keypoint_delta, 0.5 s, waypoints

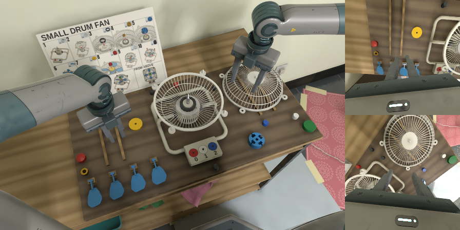R 230 689 537, -1 100 0, 82 1 -58, 69. L -192 698 346, 0 100 0, 85 0 52, 24. Base. Camera 849, -2 86 51, 100 2 0

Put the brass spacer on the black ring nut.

R522508505502500500502499500 L500500500500501500499501500 B500500500
